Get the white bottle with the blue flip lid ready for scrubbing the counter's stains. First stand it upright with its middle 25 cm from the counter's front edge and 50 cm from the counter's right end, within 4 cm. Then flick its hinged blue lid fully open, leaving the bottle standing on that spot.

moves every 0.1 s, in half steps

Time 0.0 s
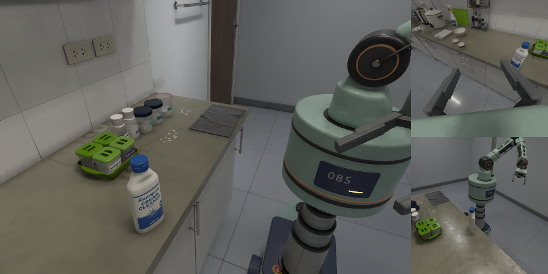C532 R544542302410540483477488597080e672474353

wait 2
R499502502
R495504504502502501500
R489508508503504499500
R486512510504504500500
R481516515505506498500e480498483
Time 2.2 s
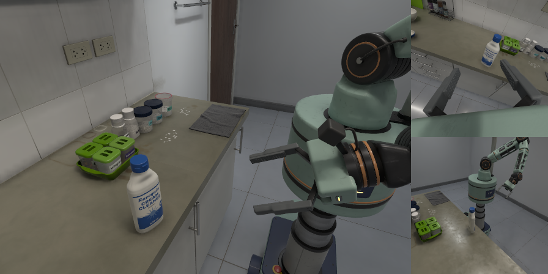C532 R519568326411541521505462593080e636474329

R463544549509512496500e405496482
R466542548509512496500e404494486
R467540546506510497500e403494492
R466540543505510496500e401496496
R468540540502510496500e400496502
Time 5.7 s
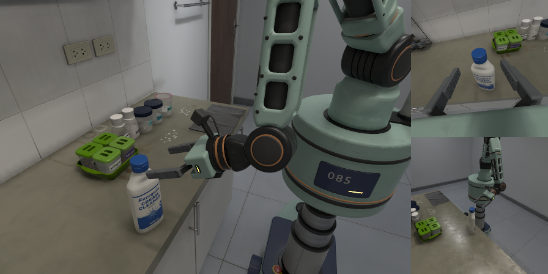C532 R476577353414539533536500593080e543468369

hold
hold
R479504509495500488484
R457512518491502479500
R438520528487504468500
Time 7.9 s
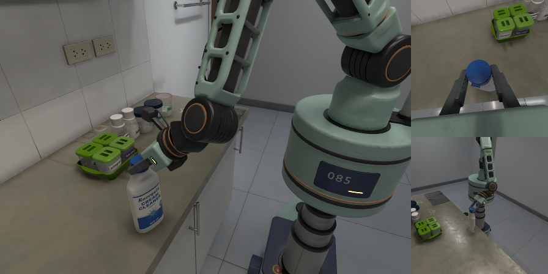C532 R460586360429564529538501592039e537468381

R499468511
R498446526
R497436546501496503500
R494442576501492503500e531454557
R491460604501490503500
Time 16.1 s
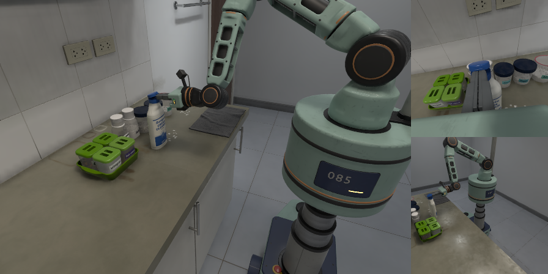C532 R452579454409514538539500592000e539489464

R482460509
R474464511
R468468515
R462478516
R459486519
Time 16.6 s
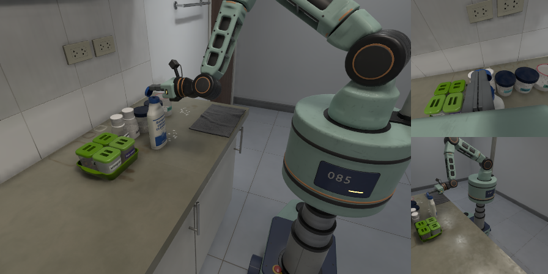C532 R446573457409514538539500592000e542484462

R461498518497500494500
R465510515494500486500
R471518512491500479500
R477524509490500477500
R486526506489500478500
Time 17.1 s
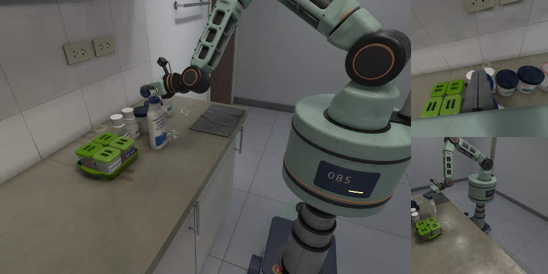C532 R439576460411527537539500592000e542483461

R491522504491500482500
R495514504495500488500
R499504502
R508494497498500495500
R520480492498500495500
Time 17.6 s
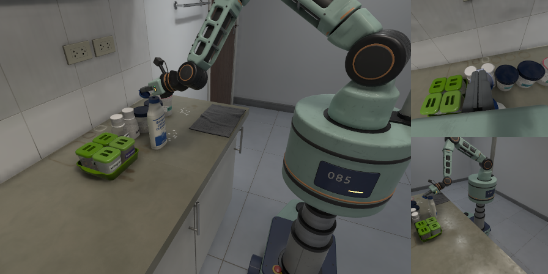C532 R438577460414535536539500592000e542481460

R534462486496500491500
R545452483493500487500
R535462485493500487500
hold
hold
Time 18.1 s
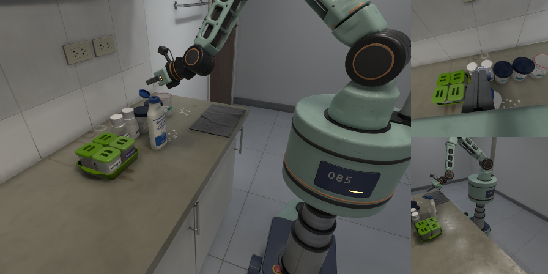C532 R445570457416542535539501592000e549470456

hold
hold
R525482479498500495540
R549466458496500487540
R574446437492500480540
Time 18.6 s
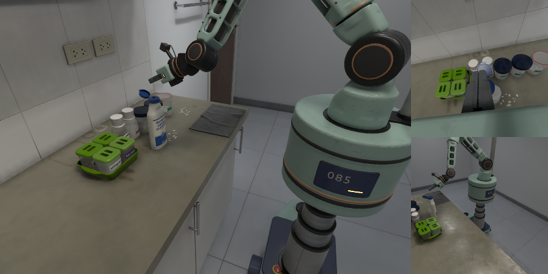C532 R450567453418547534539500592000e552465453

R583442428491500477540
R574448435492500480540
R562458447493500483540
R540474467495502488540
R517488484497500494540
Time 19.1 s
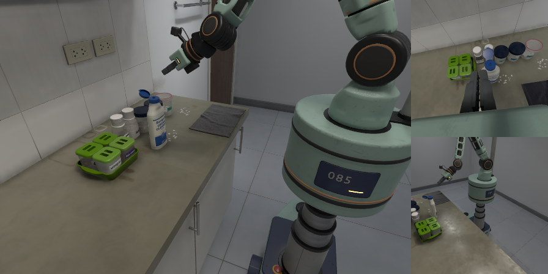C532 R464557441425558532539500592011e565449437

R505498496499500497540
R500498500500500500540
R500498500500500500537
hold
hold
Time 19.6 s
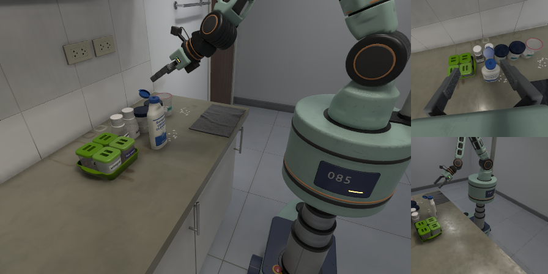C532 R464557441425559531539500592080e566448436

hold
hold
hold
hold
hold
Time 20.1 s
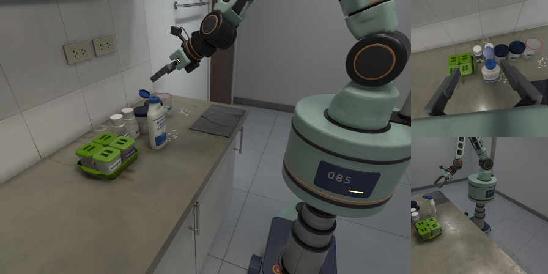C532 R464557441425559531539500592080e566448436

hold
hold
hold
hold
hold
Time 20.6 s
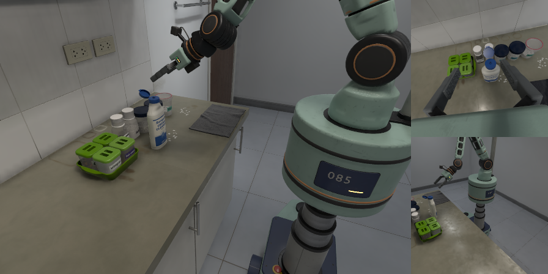C532 R464557441425559531539500592080e566448436

done
